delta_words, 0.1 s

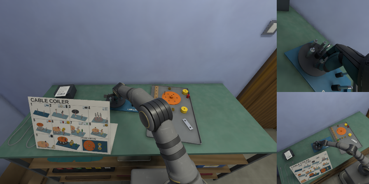R -155 596 572, -16 99 -1, -11 0 99, 7, tips 13 24 105, 13 50 106, 5 38 56. Base. Camera 675, 0 68 74, 100 0 0

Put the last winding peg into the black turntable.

R right 0 open 4t500498500i499503500 B500500500
